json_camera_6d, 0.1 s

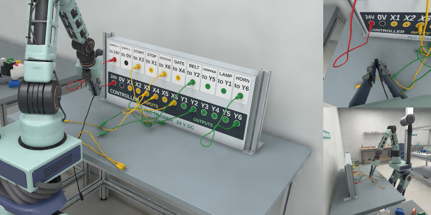R -291 -73 1711, 4 61 79, 98 14 -16, 11. Base. Camera 796, 6 -91 -41
{"arm": {"position": [-0.291, -0.073, 1.711], "rotation": [0.207, -0.777, 0.595, 0.978, 0.139, -0.158], "gripper": 0.011}, "base": [0.000, 0.000, 0.000]}

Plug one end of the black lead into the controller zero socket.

{"arm": {"position": [-0.277, -0.084, 1.735], "rotation": [0.353, -0.756, 0.551, 0.928, 0.207, -0.311], "gripper": 0.000}, "base": [0.000, 0.000, 0.000]}
